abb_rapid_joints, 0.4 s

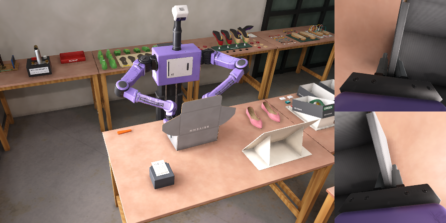R joints 73 50 82 113 35 82 44, 469 -165 64, 23 1 -97, 5 -100 0, 14. L joints 95 36 57 114 44 76 68, 449 139 65, 24 10 -97, 7 -99 -8, 18. Torso joints 789. Base. Camera 1867 -648 1255, -79 25 -56, 30 95 1
T_ROB_R: MoveAbsJ [73.0,49.8,82.0,112.6,35.1,82.4,43.6], vmax, fine, tool0;
T_ROB_R: g_MoveTo 14.2;
T_ROB_L: MoveAbsJ [95.2,36.1,56.8,113.8,43.9,76.3,68.0], vmax, fine, tool0;
T_ROB_L: g_MoveTo 18.3;
Set_torso [789.3];
Set_base [0.0,0.0,0.0];

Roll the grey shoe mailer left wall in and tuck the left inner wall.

T_ROB_R: MoveAbsJ [72.4,50.5,81.4,113.2,32.5,81.0,45.3], vmax, fine, tool0;
T_ROB_R: g_MoveTo 10.2;
T_ROB_L: MoveAbsJ [94.8,36.0,55.7,113.7,41.3,75.5,68.9], vmax, fine, tool0;
T_ROB_L: g_MoveTo 16.6;
Set_torso [787.3];
